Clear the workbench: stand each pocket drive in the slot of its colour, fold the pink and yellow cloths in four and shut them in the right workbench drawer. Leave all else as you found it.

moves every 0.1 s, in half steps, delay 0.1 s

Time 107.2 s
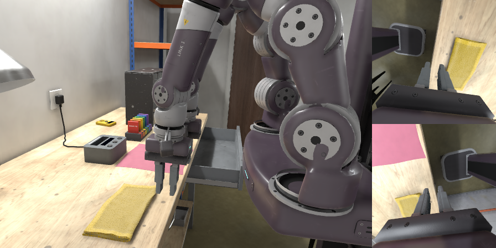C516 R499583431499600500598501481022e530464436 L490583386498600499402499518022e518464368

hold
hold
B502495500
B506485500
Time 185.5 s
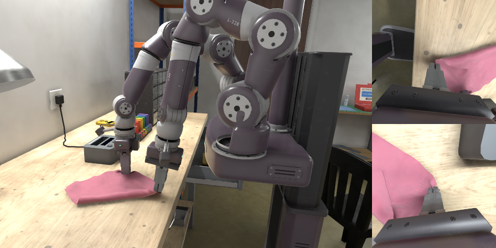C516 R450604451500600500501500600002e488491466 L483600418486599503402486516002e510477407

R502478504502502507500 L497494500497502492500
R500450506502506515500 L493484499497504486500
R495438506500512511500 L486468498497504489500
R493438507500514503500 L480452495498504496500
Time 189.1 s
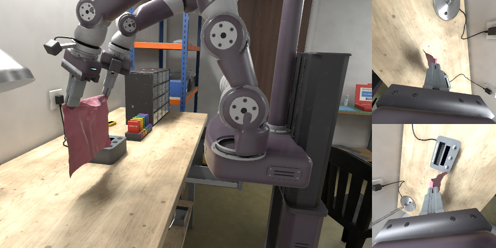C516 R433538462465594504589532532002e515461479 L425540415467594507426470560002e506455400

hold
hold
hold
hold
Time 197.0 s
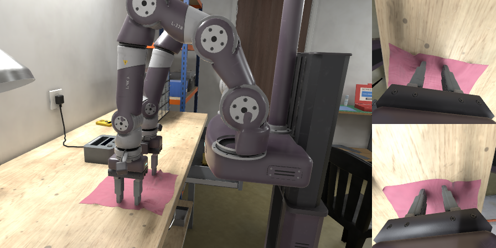C516 R468604452499600500599501486040e495485465 L463605408500600499401500514040e478479406

L500498500
hold
hold
hold
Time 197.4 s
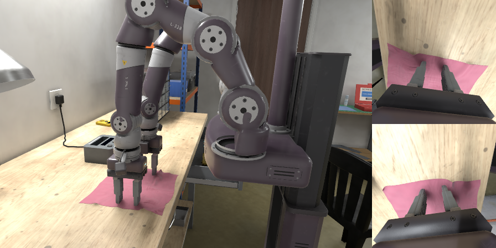C516 R468604452500600500599500486040e496484465 L463605408500600499401501514040e478479406

R501502501
R501506501
hold
hold
R501504501500500500490 L501500501500500500490
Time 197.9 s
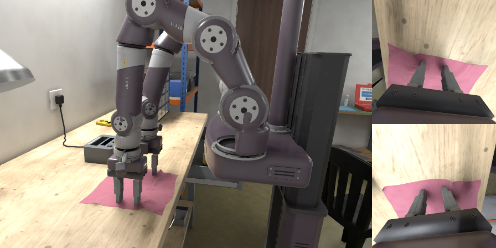C516 R468604452499600500599501486040e495484465 L463605408500600499401500514040e477479406

R501504501500500500490 L501502501500500500490
R501504501500500500490 L501500501500500500490
R503504503500500500490 L501500501500500500490
R504504501500500500490 L501500501500500500490
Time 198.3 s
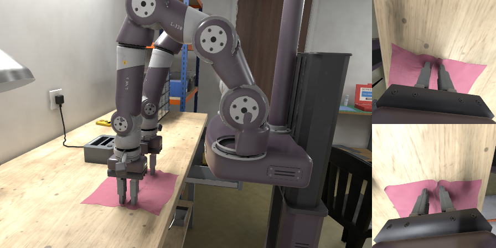C516 R468604452499600500599501486028e495485465 L463606408501600499401501514022e477480406

R504504501501500499490 L501500501500500500490
R501504501501500499491 L503500500499500501494
R501504501500500500494 L501500499499500501495
R504504501500500500495
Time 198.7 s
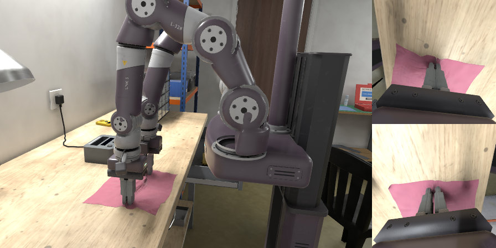C516 R468604452500600500599500486010e495485465 L463606408500600499401501514003e477480406

L499500501500500500495
hold
hold
R507486501 L506484500501500501500
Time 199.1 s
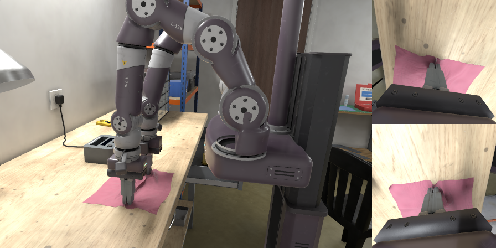C516 R468604452500600500599500486002e495485465 L463606408501600499401501515002e477480406

R513466498500500497500 L510464498501498499500
R527438495497500492500 L525436496500498492500
R542416493497500486500 L542416493498500487500
R558402491497500483500 L561402491497500483500
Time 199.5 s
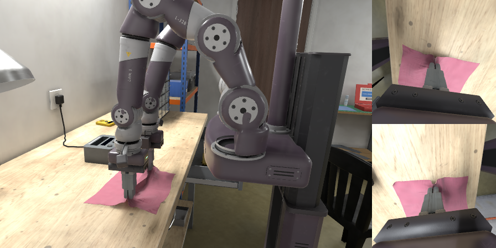C516 R471598451503600500599497486002e499479466 L465598407503600499401503514002e483473405

R570396489498500482500 L573398489496500480500
R579404486498500482500 L582408488496500480500
R577420487498500482500 L580422487496500480500
R558448491498500485500 L561448491498500485500
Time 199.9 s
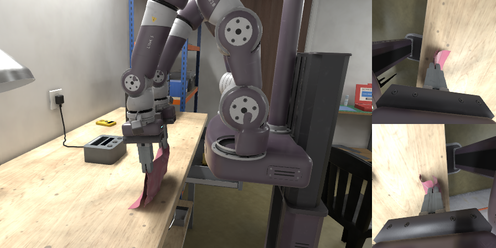C516 R485577449514599498598486487002e514466471 L479578405514599498402514514002e503459401

R531476496498500487500 L532476495498500490500
R496516502 L496518502498500493500
R466552507500500494500 L463552507498500493500
R447568510498500496500 L444568511
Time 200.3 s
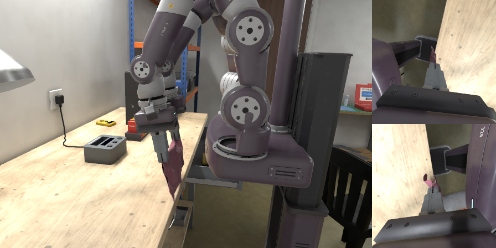C516 R492572448522598497597478487002e517463472 L487573404521598496403522513002e509457400

R438570511498500496500 L435570511500500497500
R434568512 L432566511
R430564514499500499500 L428562513500500500500
R426558516499500499500 L426556516499500499500
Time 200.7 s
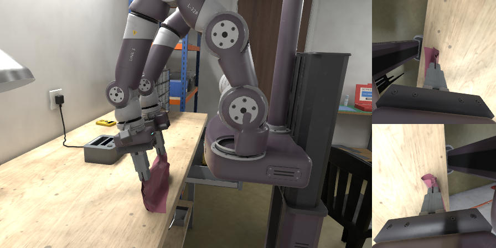C516 R479587450526597496596474487002e501475469 L473587406526597496404526513002e487468404

R423552516 L423550516
R426542516500502500500 L424542514500500500500
R430532514 L428532513
R441520511 L441518511
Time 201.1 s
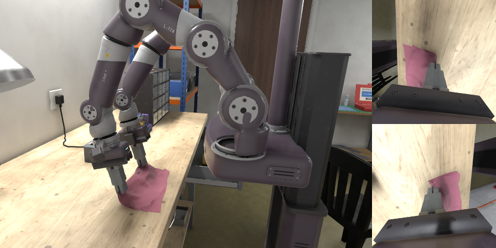C516 R463598453528596495595472487002e487489469 L457599409528596495405528513002e473482406

R456510509 L455508507
R476502505 L476502505
hold
L501498501
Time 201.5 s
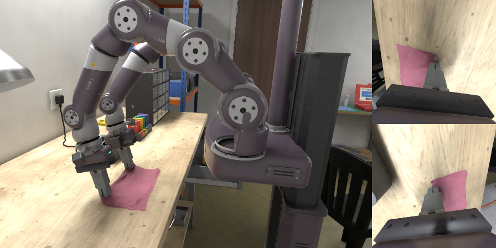C516 R453601454528596495595472486002e482495471 L447602410527596495405528513002e468487407

R501500501
L501498501500500500532
R501498501
hold
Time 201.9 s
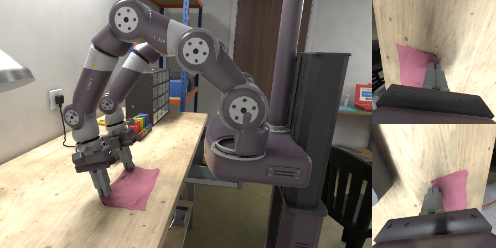C516 R453601454527596495595472486002e482495471 L447602411527596495405527513019e468487407

hold
L501494501
L494474500500500506500
L493456502502500510500
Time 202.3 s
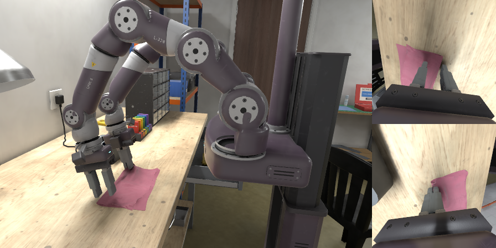C516 R453601454527596495595473486002e482495471 L447602411527596495405527513034e468487407

L522456494504500520500
L555470485504500528500
L573492480504500531500
L571508482505500527500
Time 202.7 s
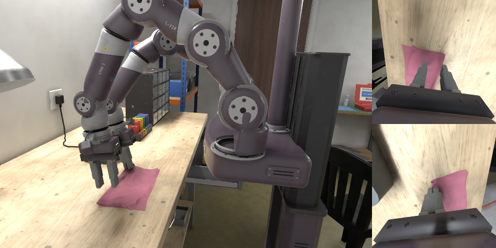C516 R453601454527596495595472486002e482495471 L451594409513599498402513514034e478476405

L543508488503500517500
L514502497
hold
hold
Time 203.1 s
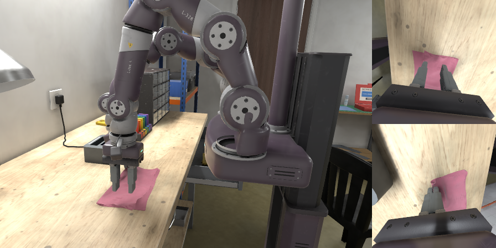C516 R453601454527596495595473486002e482495471 L460595406499600500401499514034e484472403

hold
hold
L506524503
L507548504
